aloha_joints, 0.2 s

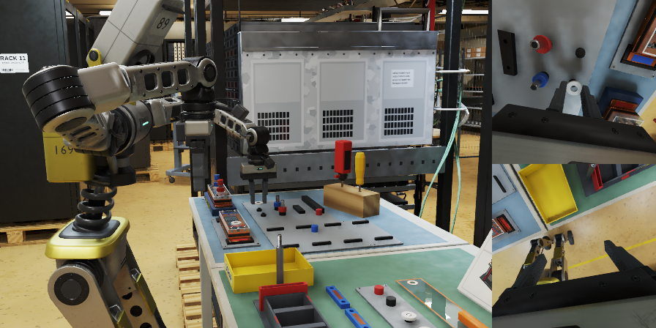R joints -8 105 32 135 -63 96 -129, 273 -296 230, 0 0 -100, 0 -100 0, 110. L joints 100 58 -116 108 -91 71 -32, 416 271 39, 0 0 -100, -99 -15 0, 28. Torso joints 432. Base. Camera 339 -1243 424, 3 98 -17, 100 -3 -2
[1.743, 1.005, -2.033, 1.887, -1.581, 1.246, -0.554, 0.25, -0.147, 1.825, 0.562, 2.348, -1.104, 1.672, -2.248, 1.00, 0.432, 0.000, 0.000, 0.000]

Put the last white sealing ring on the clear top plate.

[1.779, 0.989, -2.005, 1.965, -1.564, 1.294, -0.468, 0.00, -0.147, 1.825, 0.562, 2.347, -1.104, 1.672, -2.249, 1.00, 0.432, 0.000, 0.000, 0.000]
